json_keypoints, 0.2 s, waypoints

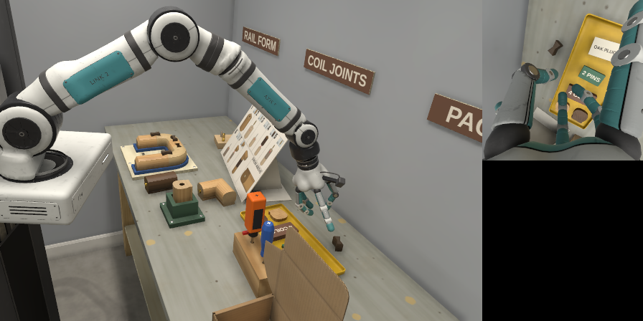R 761 158 926, 34 3 -94, -92 21 -32, 35, tips 0 -26 146, 113 -37 129, 15 21 147, -15 21 147, -111 -36 131. Base. Camera 462 -739 1520, 6 89 -45, 100 -3 7
{"arm": {"points": [720.0, 153.7, 1039.0, 785.9, 151.9, 935.1, 735.2, 163.7, 917.3], "thumb": [0.0, -25.6, 146.1], "index": [113.0, -36.9, 129.0], "middle": [14.6, 20.6, 146.7], "ring": [-15.1, 20.7, 146.6], "little": [-111.0, -36.3, 130.9]}, "base": [0.0, 0.0, 0.000]}

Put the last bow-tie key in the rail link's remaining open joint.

{"arm": {"points": [761.7, 152.9, 1015.3, 825.7, 151.6, 910.2, 773.6, 155.3, 892.8], "index": [112.5, -36.5, 129.8], "middle": [14.7, 20.1, 146.7], "ring": [-15.3, 20.8, 146.5], "little": [-112.9, -36.9, 128.9]}}
